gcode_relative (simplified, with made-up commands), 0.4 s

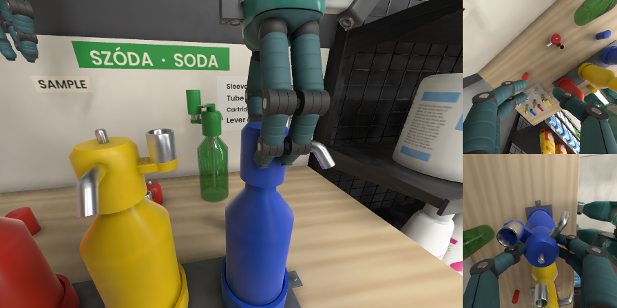R 369 -38 249, 0 0 -100, -99 -12 0, 41, tips 0 -29 144, 12 29 146, -12 30 146. L 517 335 361, -1 0 -100, -50 -87 0, 40, tips 0 29 145, 12 -28 146, -12 -28 146. Base. Camera 201 -1 301, 93 -1 -37, -1 -100 0

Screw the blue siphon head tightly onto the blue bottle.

T1 G91 G1 X0.1 Y-0.1 Z-3.1 A0.0 B0.0 C0.0 S26.0
T2 G91 G1 X0.0 Y0.0 Z0.0 A0.0 B0.0 C0.0 S40.4
